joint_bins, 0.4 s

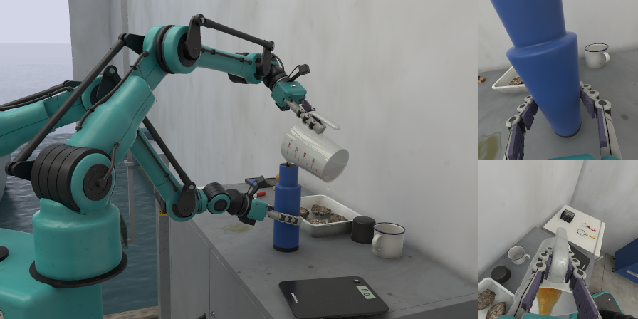R joints 7 52 99 -54 104 100, 642 -458 377, -35 -75 -56, -91 42 1, 16. L joints -42 72 147 -16 21 17, 684 -370 99, 76 -55 -36, -58 -81 0, 72. Torso joints 309. Camera -605 -776 590, 89 39 -23, 40 -91 2

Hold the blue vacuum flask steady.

126 130 129 122 130 128 0 128 128 128 128 128 128 140 128
